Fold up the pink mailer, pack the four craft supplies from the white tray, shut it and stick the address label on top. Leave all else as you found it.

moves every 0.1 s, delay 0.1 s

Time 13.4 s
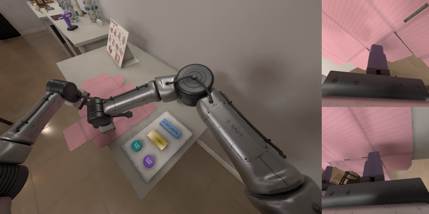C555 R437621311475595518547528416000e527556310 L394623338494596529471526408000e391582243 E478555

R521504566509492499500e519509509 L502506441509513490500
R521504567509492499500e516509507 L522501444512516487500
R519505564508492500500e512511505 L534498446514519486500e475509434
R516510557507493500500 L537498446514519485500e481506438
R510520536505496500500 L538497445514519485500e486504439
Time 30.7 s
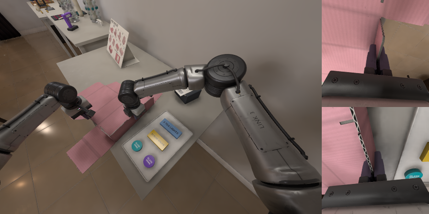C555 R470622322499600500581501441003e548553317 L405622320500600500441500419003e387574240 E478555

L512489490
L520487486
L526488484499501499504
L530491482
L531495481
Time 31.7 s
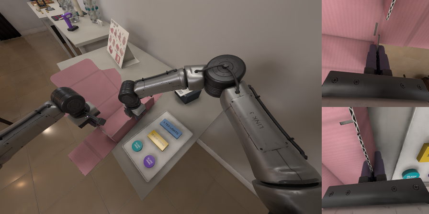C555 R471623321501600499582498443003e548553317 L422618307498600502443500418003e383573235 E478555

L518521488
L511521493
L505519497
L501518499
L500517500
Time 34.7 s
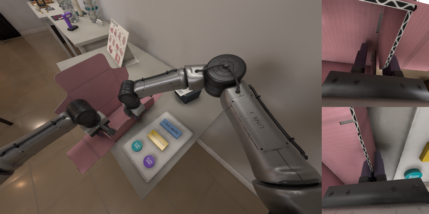C555 R470622321500600500581500441003e548553317 L430627302499600501441500419032e383578234 E478555

L504503495
hold
hold
hold
hold
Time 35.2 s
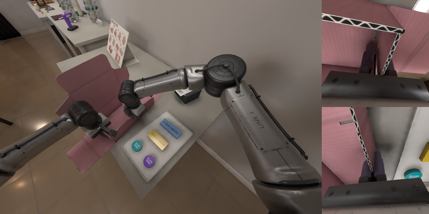C555 R470622321499600500581501441003e548553317 L431628300500600500441500419011e383579234 E478555

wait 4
L500502500
R501501500 L501502500 B500500501
R503501501 L502502501500501500500 B500500502
R504501501500501499500 L503502502 B500500504
R506501502 L504502503500502500500 B500500506
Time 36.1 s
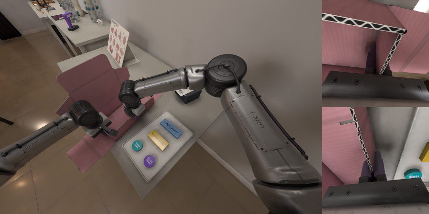C555 R470622322499600500581501441003e549553317 L432628301500600500441500419003e384579235 E478555

R507501502500502499500 L506502504 B500500507
R508501503500502499500 L507502505500502500500 B500500509
R510501503500502499500 L508502505500502500500 B500500510
R511501503500503499500 L509502506500503500500 B500500512
R512501504500503499500 L510502507500503500500 B500500513
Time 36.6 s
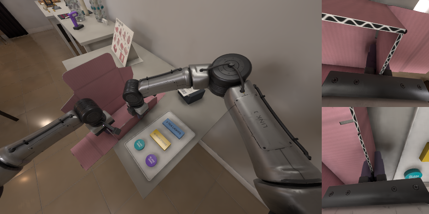C555 R474622323500600500579500439003e553553317 L435628303500600500438500421003e386579238 E478555

R514501504500503499500 L512502508500503500500 B500500514
R515501504500503499500 L513502508500504500500 B500500516
R517501505500504499500 L514502509500504500500 B500500517
R518501505500504499500e514495500 L515502509500504500500 B500500518
R518501504500504499500 L516502509500504500500e512497513 B500500519
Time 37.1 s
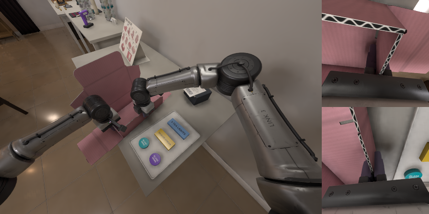C555 R482622325500600500575500434003e560553318 L442628308500600500434500425003e391580244 E478555

R520501504500504499500 L517502510500504500500 B500500520
R520501504500504499500 L518502510500505500500 B500500521
R521501504500505499500 L519502510500505500500 B500500522
R522501504500505499500 L519502510500505500500 B500500523
R523501504500505499500 L520502510500505500500 B500500524
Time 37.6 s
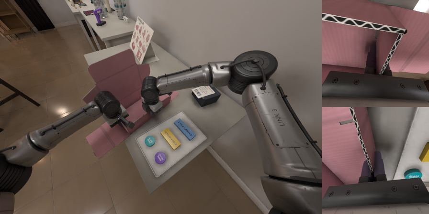C555 R492622328500600500570501429003e569551318 L450628313500600500428500430003e397579251 E478555

R523501504500505499500 L521502510500505500500 B500500524
R524501503500505499500 L521502510500505500500 B500500525
R524501503500505499500 L522502510500505500500 B500500525
R525501502500505499500e522496496 L522502509500505500500 B500500525
R525501502499505499500 L523502509500506500500 B500500526
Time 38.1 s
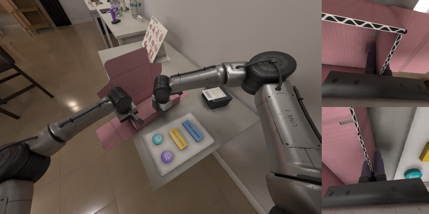C555 R503622330500600500563501423003e581551317 L461628319500600500423500437003e406579258 E478555

R525501501499505499500 L523502509500506500500 B500500526
R525501501500505499500 L523502508500505500500 B500500526
R525501500500505499500 L523502507500505500500 B500500526
R525501500500505499500 L523502507500505500500e521499511 B500500526
R524501499500505499500 L523502506500506500500e520496510 B500500525
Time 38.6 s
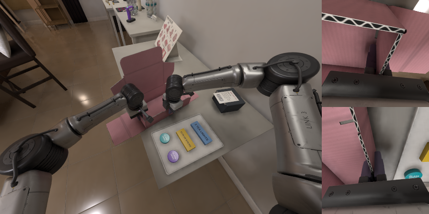C555 R516622330500600500556501417003e593550314 L473628324500600500417500444003e417580264 E478555

R524501499499505499500 L523502506500505500500e520498509 B500500525
R524501498499505499500 L523502505500505500500 B500500525
R523501498500505500500 L522502505500505500500 B500500524
R522501497500505500500 L521502504500505500500 B500500523
R521501497499505499500e517499492 L521502504500505500500 B500500523
